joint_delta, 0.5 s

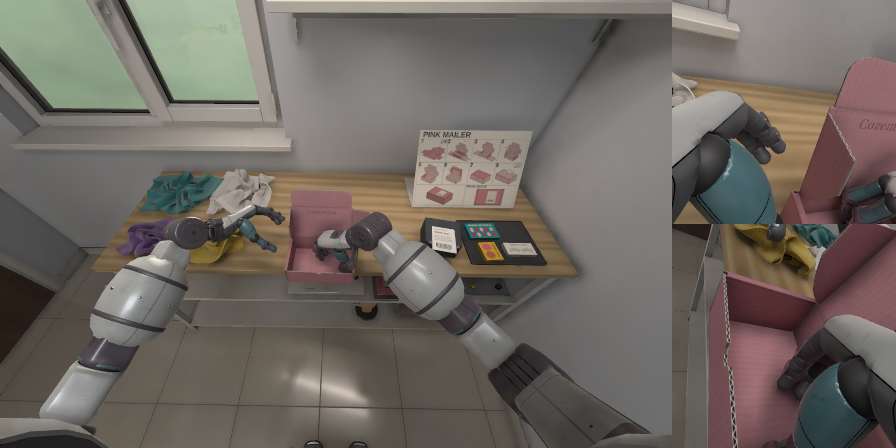R joints 35 23 -42 101 40 -66 -13, 592 24 783, 0 0 -100, 55 83 0, 56, tips 21 20 153, 30 96 155, 6 97 154. L joints 17 35 -8 105 68 -52 22, 631 206 885, -1 -74 -68, -100 2 0, 96, tips 21 0 153, 30 -118 155, 5 -116 155. Torso joints 540. Base. Head 1 50. Camera 140 1 1514, 64 1 -76, 2 -100 0

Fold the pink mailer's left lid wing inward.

R505496491487493485501499t500501499i500497500m499500500 L432446549412704531310523t500521495i500480494m501479496 T499 B500500500
